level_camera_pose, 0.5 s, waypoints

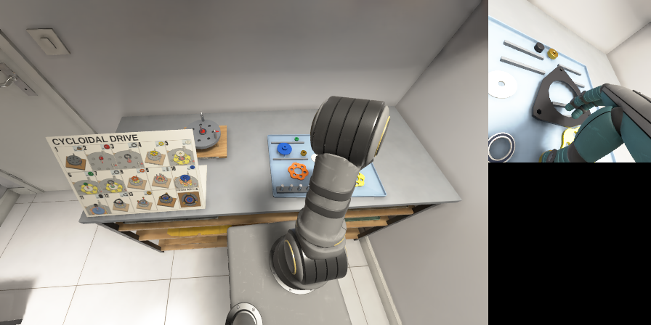R 375 634 399, 0 100 0, 64 0 77, 58, tips 13 7 105, 20 79 106, 5 76 105. Base. Head -6 57. Camera 689, 0 83 55, 100 0 0
R594659350500600500564500577058t500500500i500500500m500500500 B500500500 E500500

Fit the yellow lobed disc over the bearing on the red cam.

R603661346500600500572500569046t500505499i500493499m500491500
